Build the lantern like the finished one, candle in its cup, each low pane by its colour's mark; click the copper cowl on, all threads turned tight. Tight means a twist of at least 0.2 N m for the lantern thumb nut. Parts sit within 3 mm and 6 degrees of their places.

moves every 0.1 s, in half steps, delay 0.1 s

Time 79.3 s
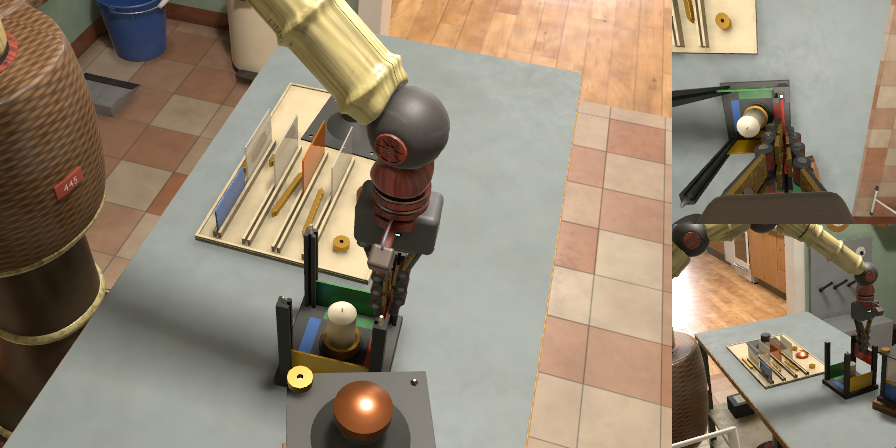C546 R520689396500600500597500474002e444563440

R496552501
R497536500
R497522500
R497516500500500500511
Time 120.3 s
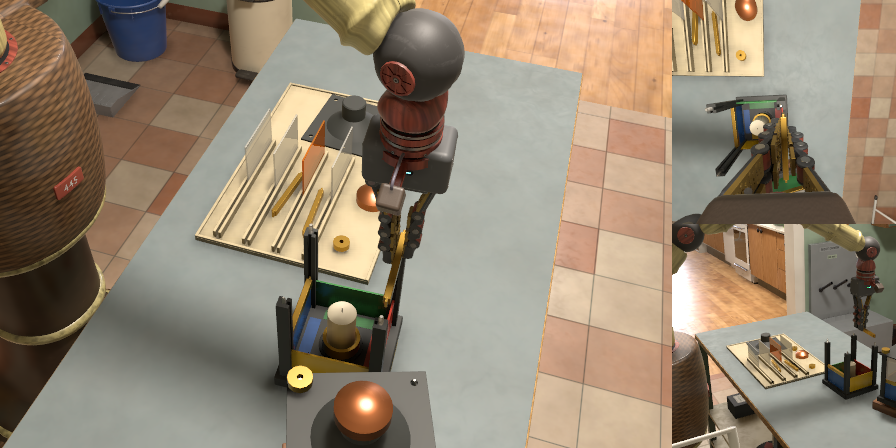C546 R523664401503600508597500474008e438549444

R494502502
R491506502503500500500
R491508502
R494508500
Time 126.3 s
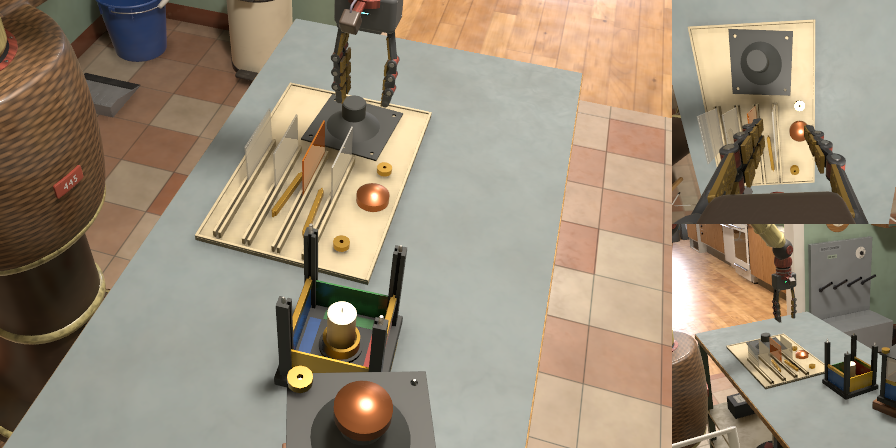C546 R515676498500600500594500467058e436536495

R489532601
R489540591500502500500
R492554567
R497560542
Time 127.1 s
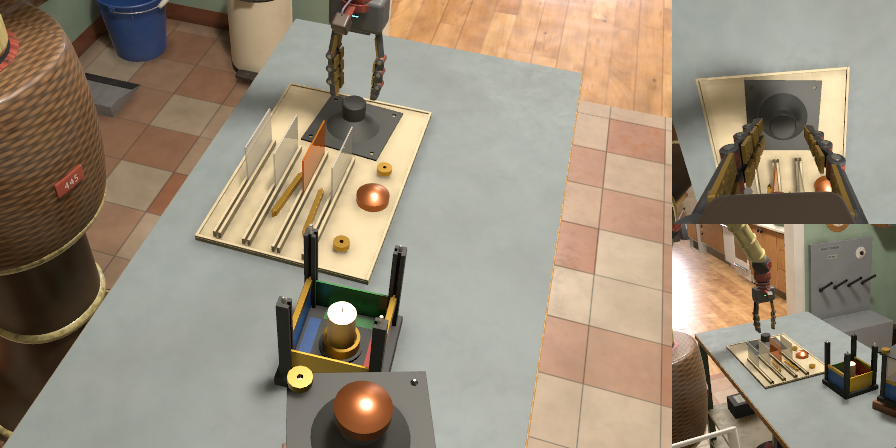C546 R514695523499600500594500466058e443548508

R497496500
hold
R499500498
R497508500
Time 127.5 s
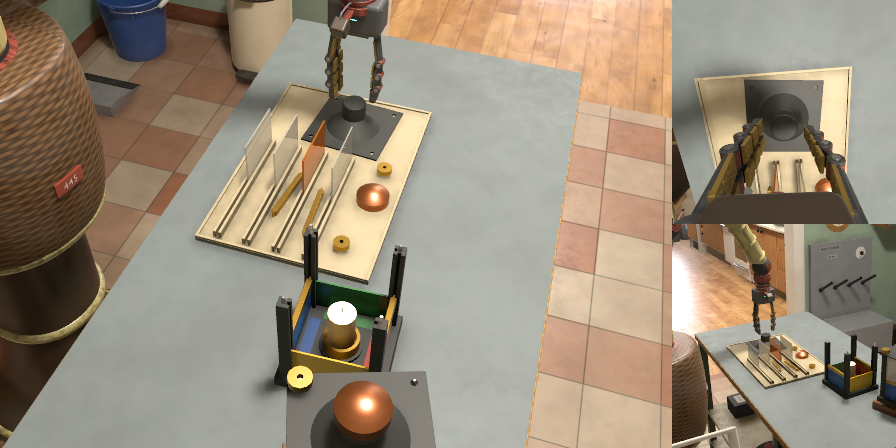C546 R513695523500600500594500466058e443548508

R496518501
R496526501
R497528500
R497526500
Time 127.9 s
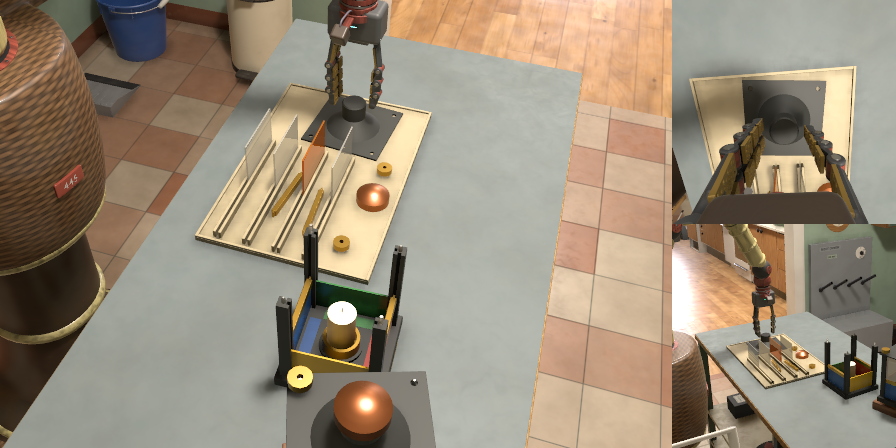C546 R513701523500600500594500466058e446552509

R497520500
R497510500
hold
hold
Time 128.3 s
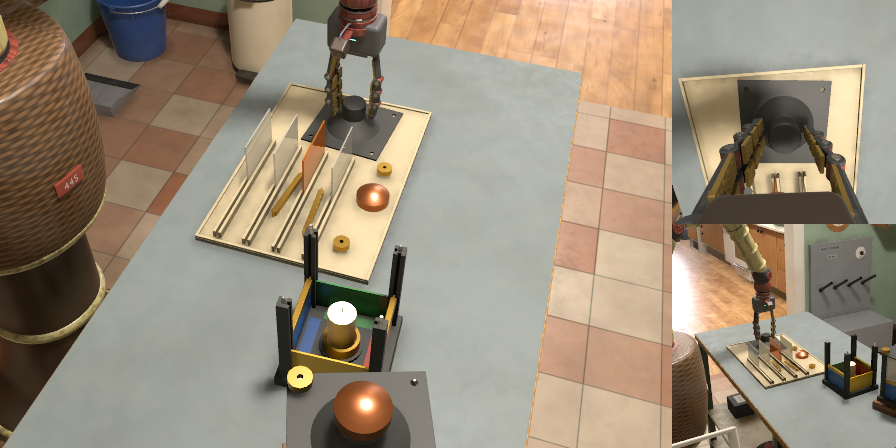C546 R513705523500600500594500466058e447554509

R496496498500500500472
hold
hold
hold
hold
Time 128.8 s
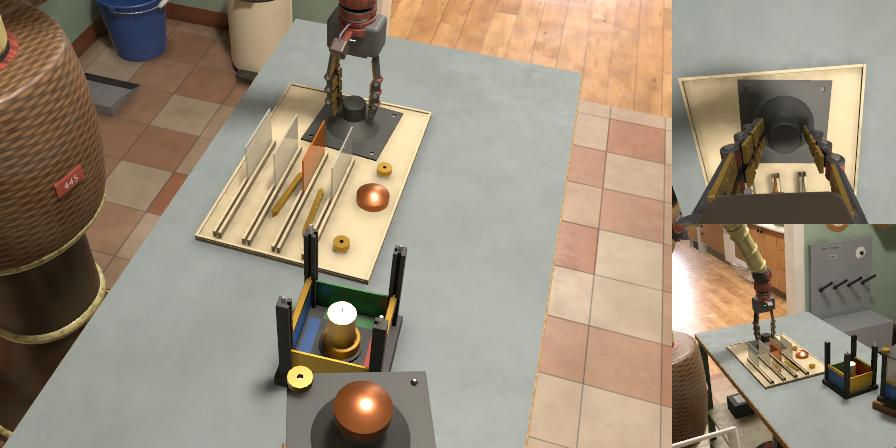C546 R513705523500600500594500466052e447554509

hold
R497496500
hold
hold
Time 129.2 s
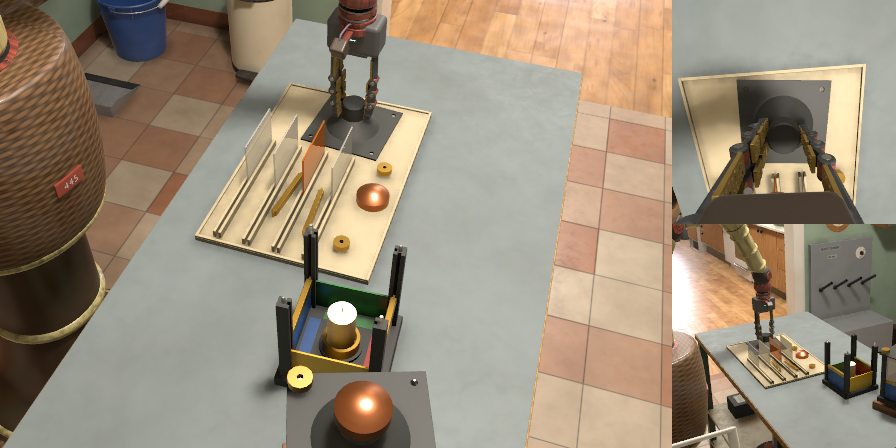C546 R513705523500600500594500466043e447554509

hold
hold
hold
R497478500
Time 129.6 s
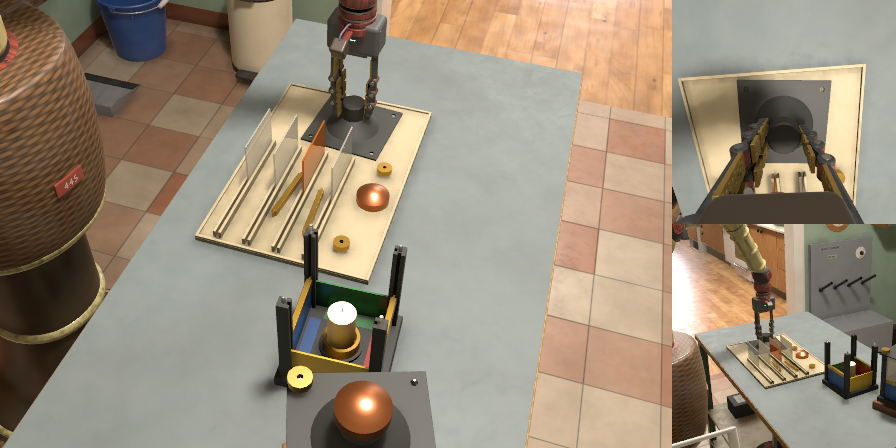C546 R513705523500600500594500466042e447554509

R497456500
R499428498
R497408497
R502394487
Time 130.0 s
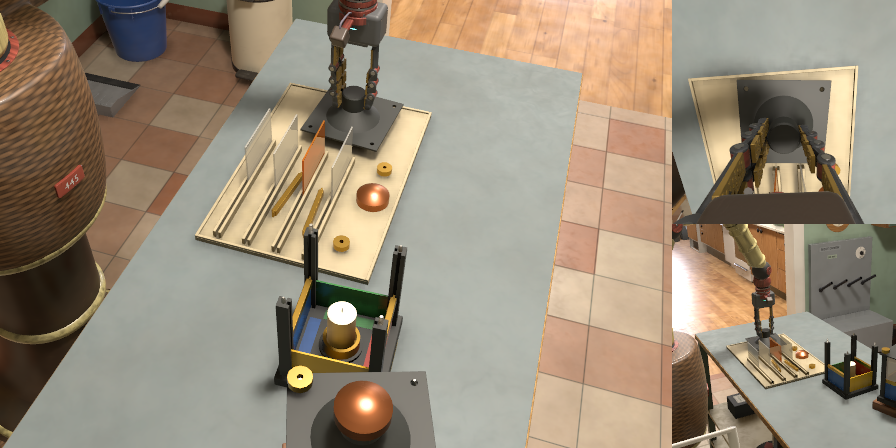C546 R513695523500600500594500466042e442545508

R509394477
R519410458
R529432438
R539462419
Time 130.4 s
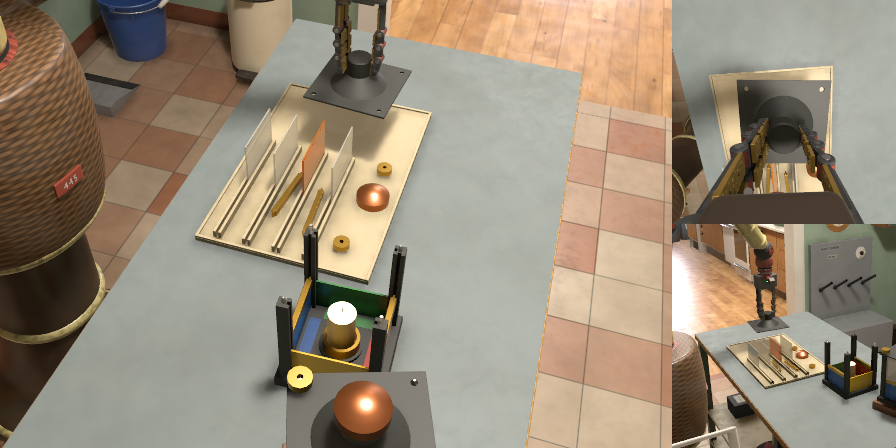C546 R516675516500600500594500466042e437537502

R545486409
R546508406
R546518406
R546524406
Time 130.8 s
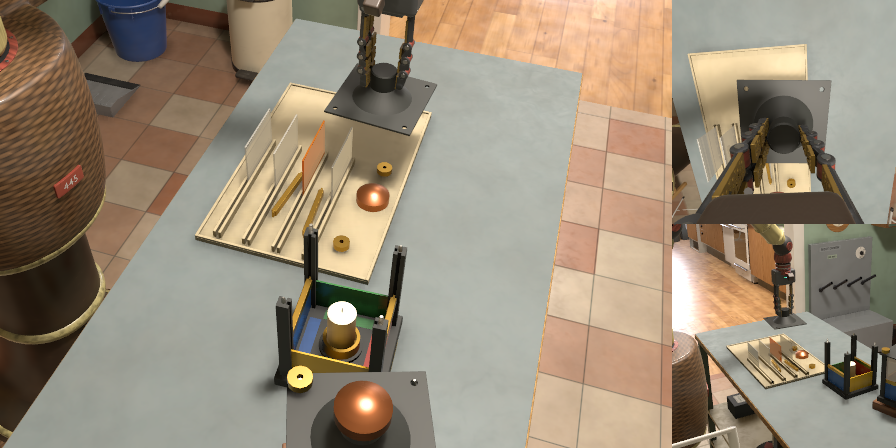C546 R527674497499600501594501466042e443542492

R543524405
R543526405
R546524406
R546526406
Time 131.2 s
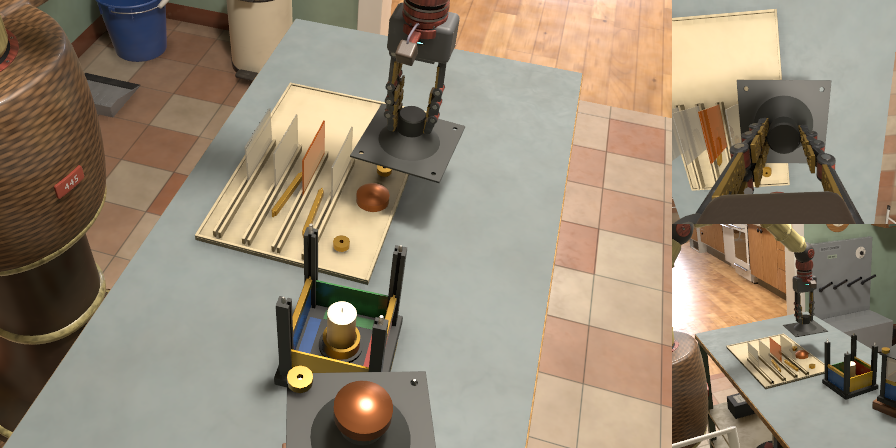C546 R537681477499600501594501466042e451553482

R546526406
R546526406
R543526408
R538538418
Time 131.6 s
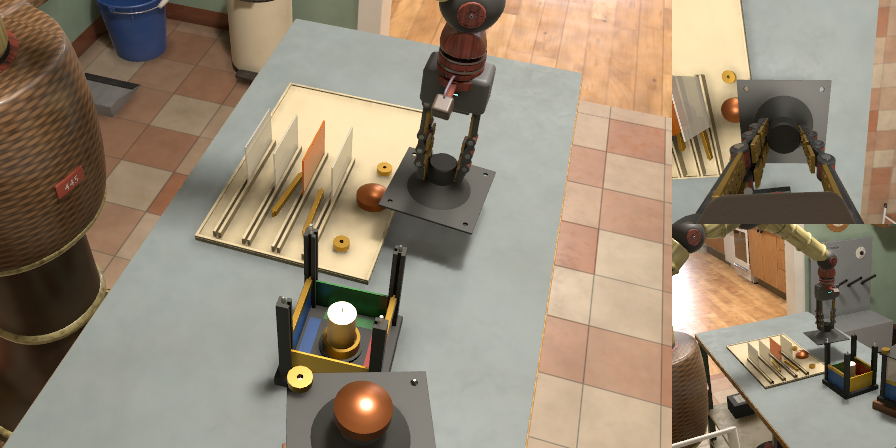C546 R548688456499600501594501466042e458567471

R532550430
R521558453
R510554478
R500542494
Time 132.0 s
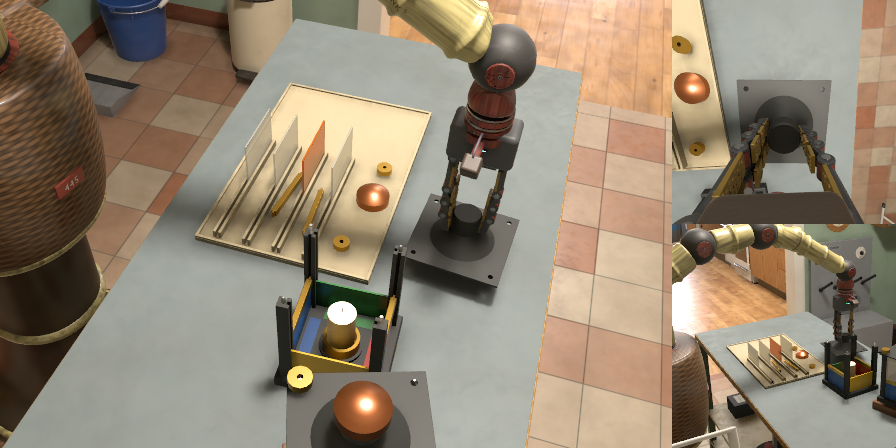C546 R554700443499600501594501466042e463582465

R497526500
R497516500
R494518500500500497514
R497512500
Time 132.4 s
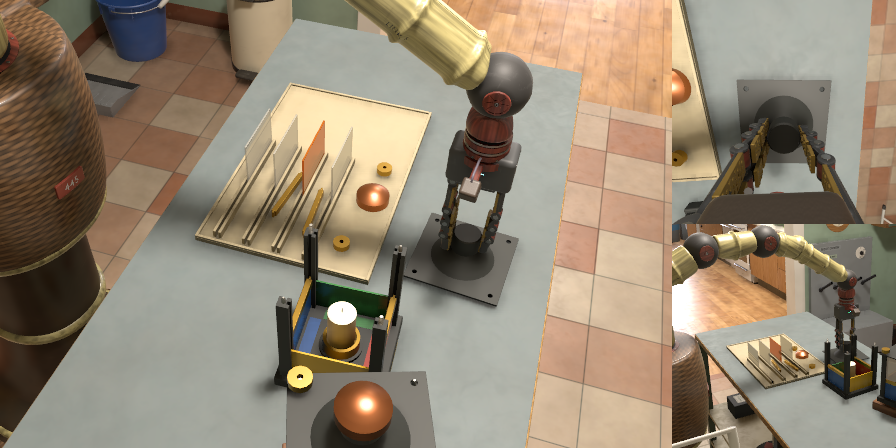C546 R554707443500600500594500466042e464586465

R497504500500500500500
hold
hold
hold
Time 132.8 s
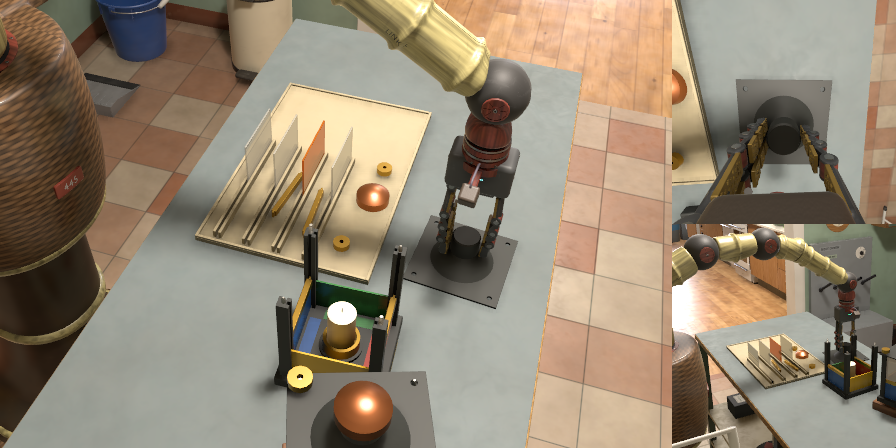C546 R555708443500600500594500466054e464587465

hold
hold
hold
hold
